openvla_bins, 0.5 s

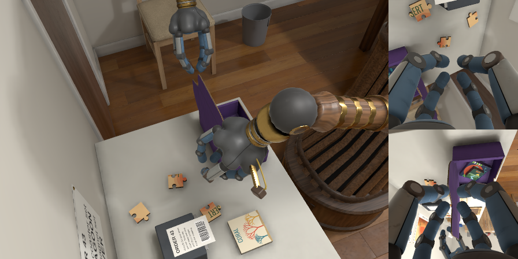R 2 -203 991, 13 91 39, 80 14 -58, 26, tips 0 -23 179, 22 0 179, 0 23 179, -22 0 179. L 42 86 762, -47 42 77, -49 61 -63, 26, tips 0 23 179, 23 0 179, 0 -23 179, -23 0 179. Base. Camera 902, -6 -60 -80

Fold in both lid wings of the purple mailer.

122 133 132 120 114 120 34 128 128 128 128 128 128 128 128 128 128 128 128 166 111 148 185 160 99 34 128 128 128 128 128 128 128 128 128 128 128 128 128 128 128
